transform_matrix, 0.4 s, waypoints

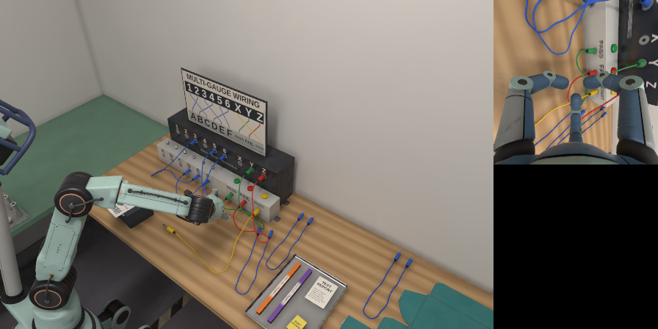R 519 -234 130, 60 35 -72, 75 -55 36, 25, tips 0 -20 133, 18 11 133, -17 10 132. Base. Camera -168 -976 1186, 58 50 -65, 64 -77 -3
matrix: 0.266 0.752 0.603 0.519 0.759 -0.549 0.350 -0.234 0.594 0.365 -0.717 0.130; gripper: 0.025; thumb: 0.000 -0.020 0.133; index: 0.018 0.011 0.133; middle: -0.017 0.010 0.132
base: 0.000 0.000 0.000

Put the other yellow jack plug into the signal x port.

matrix: -0.098 0.948 0.303 0.451 0.852 -0.077 0.518 -0.181 0.514 0.309 -0.800 0.128; index: 0.019 0.011 0.133; middle: -0.018 0.010 0.132
